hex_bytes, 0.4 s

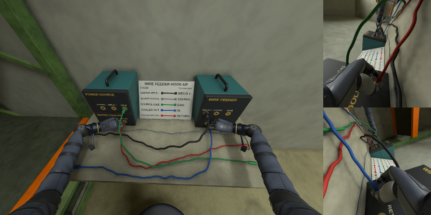R 318 581 444, -35 72 59, -90 -43 -1, 5, tips 15 32 124, 16 60 125, 7 45 62, -10 43 56, -22 41 51. L -267 581 462, 34 68 65, -91 42 3, 4, tips 16 -33 124, 16 -60 125, 7 -45 63, -10 -42 56, -22 -42 51. Base. Head 0 42. Camera 636, 0 67 74, 100 0 0

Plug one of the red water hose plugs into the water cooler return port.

7A57FF83E83280083CFFF8008008008008008008008008008008008008008008007AC80284D80A7FF7F6FFF800800800800800800800800800800800800800800800800800800800800
